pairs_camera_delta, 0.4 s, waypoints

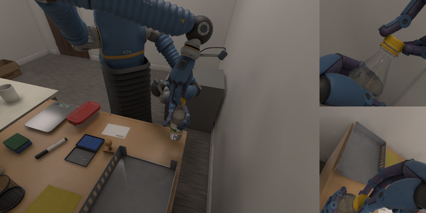R 84 -32 589, 4 70 71, -63 57 -53, 24, tips 13 24 145, 24 63 142, 6 63 143, -9 36 58. L 61 72 632, -15 77 -62, -99 -9 13, 44, tips 14 -3 144, 22 -66 141, 5 -57 142, -11 -67 139. Camera 609, 2 -78 -63

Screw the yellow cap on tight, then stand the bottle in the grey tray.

R: position x=+2 y=+2 z=+0 rotation rx=-1.0 ry=+23.7 rz=+20.2 grip=-16 thumb thumb_x=+7 thumb_y=+49 thumb_z=-9 index index_x=-4 index_y=-23 index_z=-9 middle middle_x=-1 middle_y=-24 middle_z=-12 ring ring_x=+0 ring_y=-1 ring_z=+0 | L: position x=-1 y=-2 z=-1 rotation rx=+0.5 ry=+0.2 rz=-0.3 grip=-15 thumb thumb_x=+2 thumb_y=-10 thumb_z=+1 index index_x=+0 index_y=+7 index_z=-1 middle middle_x=+0 middle_y=+3 middle_z=-1 ring ring_x=+0 ring_y=+3 ring_z=-1
